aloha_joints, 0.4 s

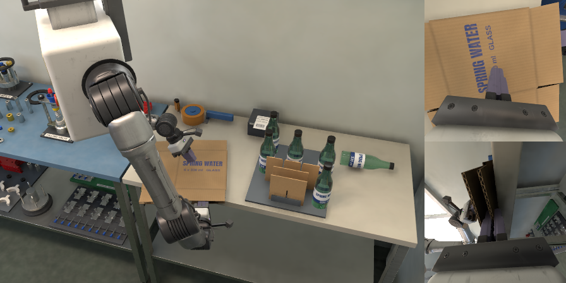R joints 12 22 -83 49 21 59 90, 290 -73 867, 43 90 1, 7 -2 -100, 3. L joints -18 15 -26 106 15 -53 -19, 304 99 934, 38 -37 -85, -70 -72 0, 0. Torso joints 647. Base. Camera -27 -1029 2039, 27 71 -66, 93 -37 -3
[-0.306, 0.256, -0.460, 1.848, 0.256, -0.923, -0.330, 0.00, 0.217, 0.389, -1.441, 0.860, 0.372, 1.021, 1.575, 0.03, 0.647, 0.000, 0.000, 0.000]

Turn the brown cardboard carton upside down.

[-0.287, 0.382, -0.351, 1.974, 0.426, -0.969, -0.319, 0.46, 0.160, 0.459, -1.337, 1.038, 0.286, 0.903, 1.145, 0.01, 0.648, 0.000, 0.000, 0.000]
